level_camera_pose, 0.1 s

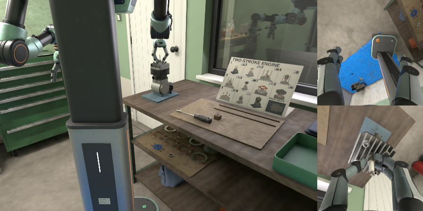R 4 284 1420, 0 100 1, -96 -1 27, 18, tips 0 -18 145, 12 17 147, -12 17 146. L -481 300 1070, 0 100 0, 100 0 -2, 126, tips 0 75 145, 12 -74 147, -12 -74 147. Base. Camera 540, -1 40 92, 100 2 0
R501571605500600501404499527018t500500500i500500500m500500500 L380575517500600500600500498126t500500500i500500500m500500500 B500500500

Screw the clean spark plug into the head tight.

R501571605500600501403500476018m500499500 L380575517501600500600499498126
